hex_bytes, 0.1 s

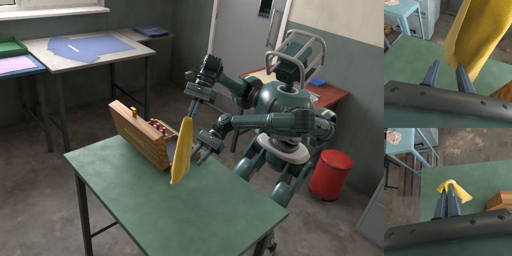R 53 574 986, -28 82 -50, -80 9 60, 2. L 88 765 989, -59 50 -63, -73 0 69, 36. Base. Camera 988, 5 53 85, 100 -10 0

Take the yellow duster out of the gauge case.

800800800800800800FFF82080786B800800800AB9800800800
